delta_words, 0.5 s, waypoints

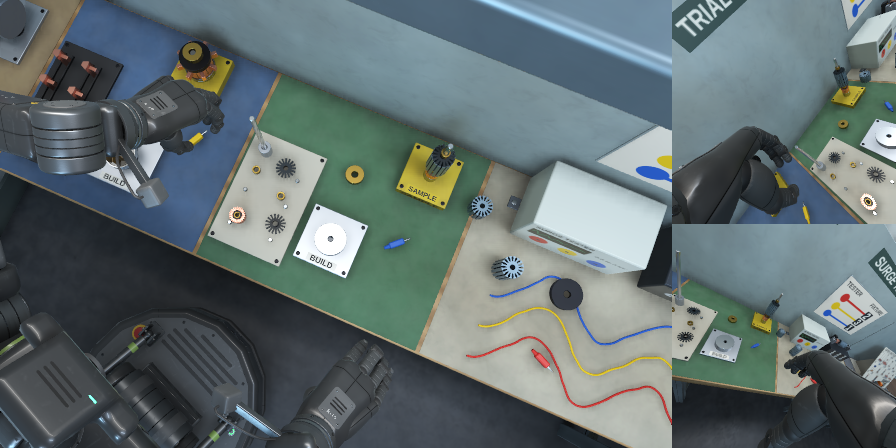R 1 776 -95, 0 100 0, 71 0 71, 96, tips 15 -12 123, 21 106 124, 4 106 125, -13 107 122, -28 104 102. L -199 749 253, 3 100 3, -71 4 -70, 31, tips 15 -23 124, 23 -68 126, 6 -69 125, -10 -40 66, -21 -39 60. Camera 1800, 0 99 16, 100 0 0

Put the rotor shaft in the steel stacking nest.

R down 1 L right 58 down 44 away 50 tipaway 1 tipright 1 close 9t500496500i500502499m500503500r499500500l500499500
